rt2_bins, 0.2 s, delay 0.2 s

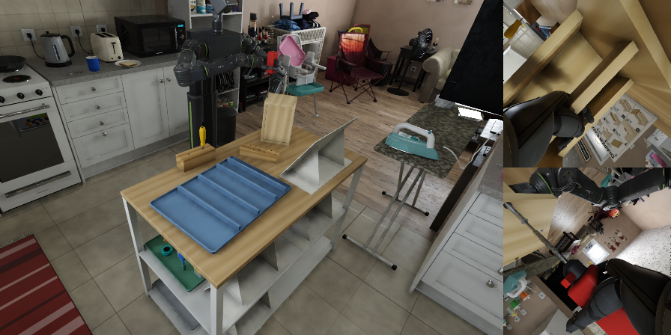R 563 -24 1220, 92 38 -6, -38 92 -11, 30, tips 12 -1 106, 22 45 100, 4 38 100, -12 39 99, -24 48 90. L 618 70 934, 96 28 -1, -28 95 11, 0, tips 17 -64 75, 20 -50 101, 5 -30 74, -9 -21 60, -24 -89 85. Base. Camera 1511 -1261 1646, -54 62 -57, 72 69 7

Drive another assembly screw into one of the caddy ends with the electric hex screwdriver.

0 128 128 125 128 127 128 208 128 128 128 128 128 128 128 128 128 128 128 128 128 128 128 128 128 128 128 128 128 255 128 128 128 128 128 128 128 128 128 128 128 128 128 128 128 128 128 128
